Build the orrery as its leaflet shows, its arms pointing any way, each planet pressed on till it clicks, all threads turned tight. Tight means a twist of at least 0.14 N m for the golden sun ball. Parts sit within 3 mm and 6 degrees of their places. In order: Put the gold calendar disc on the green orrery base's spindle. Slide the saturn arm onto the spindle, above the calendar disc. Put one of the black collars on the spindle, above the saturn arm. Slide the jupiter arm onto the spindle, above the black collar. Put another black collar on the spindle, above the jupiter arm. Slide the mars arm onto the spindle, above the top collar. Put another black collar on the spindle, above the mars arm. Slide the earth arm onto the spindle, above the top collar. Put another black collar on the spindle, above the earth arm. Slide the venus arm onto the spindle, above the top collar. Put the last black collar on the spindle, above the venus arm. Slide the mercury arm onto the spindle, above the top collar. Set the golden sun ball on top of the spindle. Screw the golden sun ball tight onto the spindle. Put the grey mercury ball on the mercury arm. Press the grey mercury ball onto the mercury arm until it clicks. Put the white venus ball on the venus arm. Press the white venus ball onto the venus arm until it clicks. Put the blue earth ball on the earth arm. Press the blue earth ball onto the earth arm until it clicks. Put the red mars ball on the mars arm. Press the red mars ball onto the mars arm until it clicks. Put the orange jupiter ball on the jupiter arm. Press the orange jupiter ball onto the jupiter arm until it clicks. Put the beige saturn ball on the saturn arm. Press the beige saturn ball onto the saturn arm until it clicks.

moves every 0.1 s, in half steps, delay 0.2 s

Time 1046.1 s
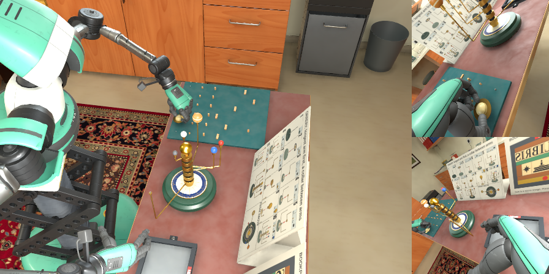C548 R439737377486548587597526501096t515488623i521606624m504606625r487607622l472604602e339699341 L465775518500600500430500571013t517473607i517433607m506456574r490460566l479461559e382712583

L500502500i500505500
Lt500501499i500501499
Lt501499498i501504498m500500499r500499499l500499499
Lt501497497i501505497m500500497r500500497l500500497
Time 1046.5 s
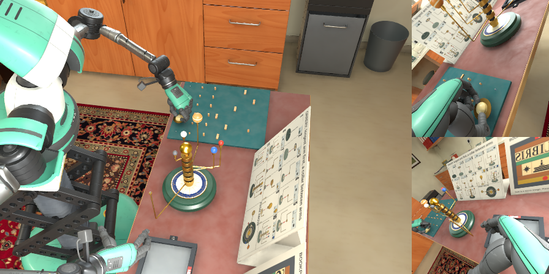C548 R439737377486548587597526501096t515488623i521606624m504606625r487607622l472604602e339699341 L465775518500600500430500571009t517471607i517436609m506457574r490460566l479461559e382711583

Li501504498l501500497
Lt500495498i501505498m500500497r500500497l501500497
Lm500500497r500500497l501499498
Lm500500497l500500498
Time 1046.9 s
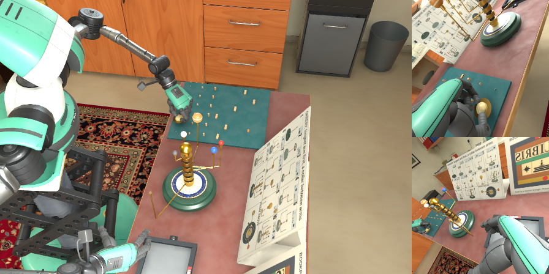C548 R439737377486548587597526501096t515488623i521606624m504606625r487607622l472604602e339699341 L465775518500600500430500571010t518471606i518436608m506457571r490460563l479461556e382712583

Lm500500497r500500497l500500498
L500494500
L498470496m500500497r500499497l500499498
L494446485e499474507
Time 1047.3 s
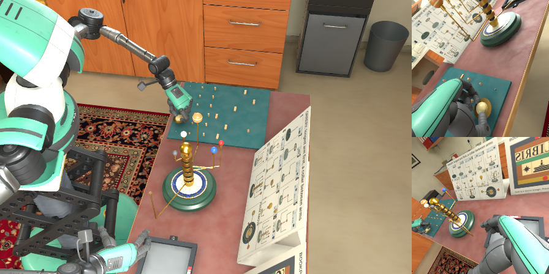C548 R439737377486548587597526501096t515488623i521606624m504606625r487607622l472604602e339699341 L465775518500600500430500571009t518471606i518436608m506456567r490460559l479461554e382711583

L483434460500504500500t499496498m500500497l500499498
L476432438500506500500r499499498l500499499
L473434426500506500500
L473436423500504500500i501506498m500499498l500499499
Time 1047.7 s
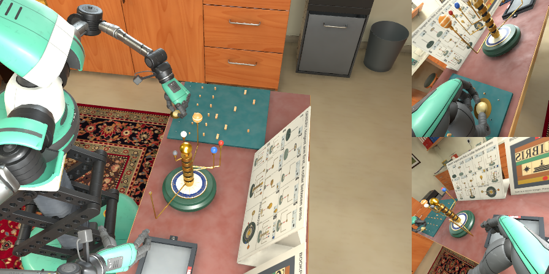C548 R439737377486548587597526501096t515488623i521606624m504606625r487607622l472604602e339699341 L462761510501600500432500573009t518471606i518436608m506456564r490459557l479459552e383708583

L475438420499506502500r500498499
L477440418500506500500
L478442417500506500500
L480444414500506500500
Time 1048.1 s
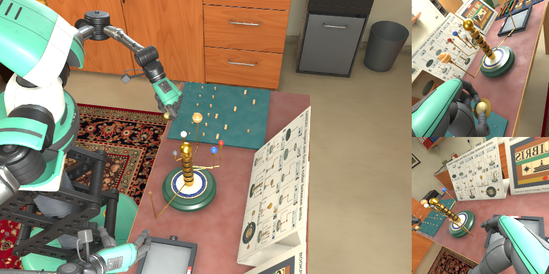C548 R439737377486548587597526501096t515488623i521606624m504606625r487607622l472604602e339699341 L457747493501600500434500576010t517471606i518436608m506455562r490457556l478458551e393714579

L483446411500506500500
L484450409500506500500e597510433
L488454407499506502500e596498424
L491456407499508502500
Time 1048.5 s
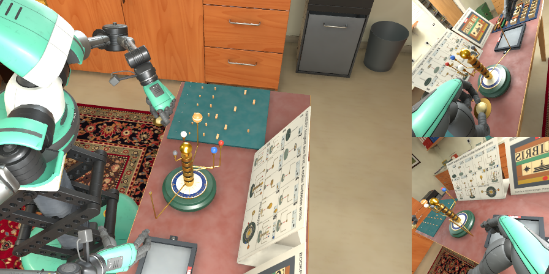C548 R439737377486548586597526501096t515488623i521606624m504606625r487607622l472604602e339699341 L453735474501600500438500578010t517471606i518436608m506455562r490457556l478458551e412719567

L494458404500508500500
L495464402500506500500
L498468399500506500500
L502472400498506499500
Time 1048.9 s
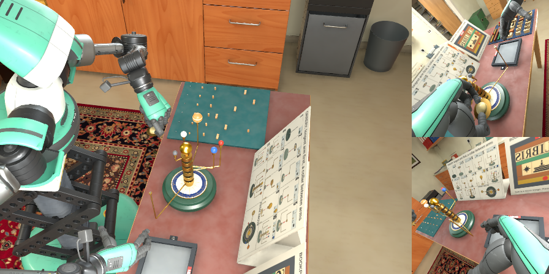C548 R439737377486548587597526501096t515488623i521606624m504606625r487607622l472604602e339700341 L452726453500600500442500581010t517471606i518436608m506455562r490457556l478458551e431717548

L506476399498508499500
L509482398498508499500
L512488398498506499500
L516492399498506499500
